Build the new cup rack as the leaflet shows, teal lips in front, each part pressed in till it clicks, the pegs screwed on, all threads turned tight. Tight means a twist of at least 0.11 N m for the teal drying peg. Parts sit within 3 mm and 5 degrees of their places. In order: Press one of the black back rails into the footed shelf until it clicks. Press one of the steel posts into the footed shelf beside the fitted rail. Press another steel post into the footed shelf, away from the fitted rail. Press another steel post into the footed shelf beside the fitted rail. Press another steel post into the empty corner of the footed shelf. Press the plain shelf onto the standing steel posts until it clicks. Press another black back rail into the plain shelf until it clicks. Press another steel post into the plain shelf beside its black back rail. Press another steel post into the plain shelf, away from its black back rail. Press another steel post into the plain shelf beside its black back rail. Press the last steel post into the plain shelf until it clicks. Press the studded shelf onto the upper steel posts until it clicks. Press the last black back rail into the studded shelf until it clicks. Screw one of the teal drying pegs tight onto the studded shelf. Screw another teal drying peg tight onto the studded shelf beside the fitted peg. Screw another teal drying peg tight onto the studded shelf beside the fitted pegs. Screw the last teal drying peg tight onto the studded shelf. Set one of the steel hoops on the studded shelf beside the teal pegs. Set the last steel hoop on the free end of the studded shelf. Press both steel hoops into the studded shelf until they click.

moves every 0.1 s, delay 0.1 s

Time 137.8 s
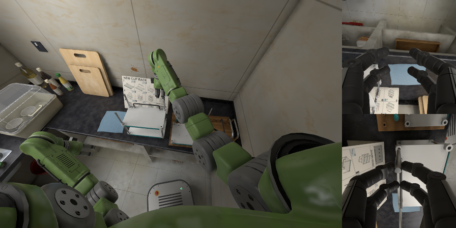C555 R492637388500600500488500401008t518487647i518511647m482508645r482493645e524585318 L386664306502597522401500512032t518524647i518476647m482477647r482524646e443626247

R502502497501500501500
R502504497
R502505498
R502506499
R502507499
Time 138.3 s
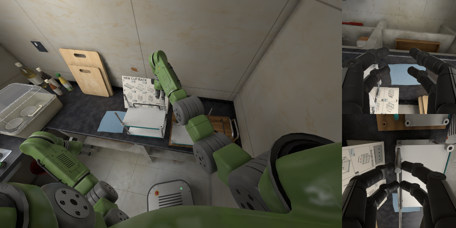C555 R492639387499600501488500401008t518487647i518511647m482508645r482493645e525587317 L386664306502597522401500512032t518524647i518476647m482477647r482524646e443626247

R501507499
R501506499
hold
hold
hold
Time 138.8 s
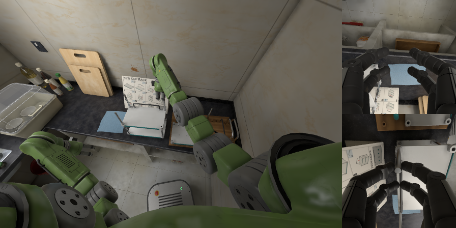C555 R492642387499600500488500401008t518487647i518511647m482508645r482493645e525589317 L386664306502597522401500512032t518524647i518476647m482477647r482524646e443626247

Rt500502499i500497499
Rt500499500i500499500
Ri500501500m500501500r500499500
Rt500499500i500502500m500502500r500498500
Rt500498500i500503500m500503500r500497500
Rt500497500i500503500m500504500r500496500
Ri500505500m500504501r500494501
Ri500504499m500504501r500494501
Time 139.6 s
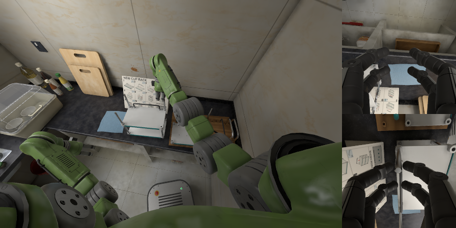C555 R492642387499600501488500401015t518483647i518514648m482512645r482490645e525589317 L386664306502597522401500512032t518524647i518476647m482477647r482524646e443626247

Ri500502499m500504501r500495501
Rt500500499m500503501
R501494499
R501483500500501499500
R501480500r500499500
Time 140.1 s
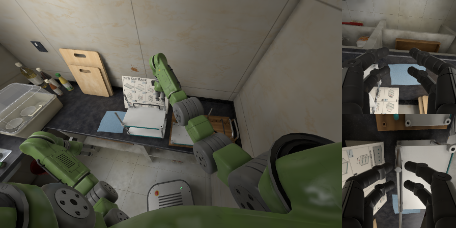C555 R492640388499600501488500401019t518483646i518517647m482516646r482484646e525588317 L386664306502597522401500512032t518524647i518476647m482477647r482524646e443626247

R501488499m500501500
R501497499499500500500
hold
R502499499
Rt500504500i500495500m500496500r500504500
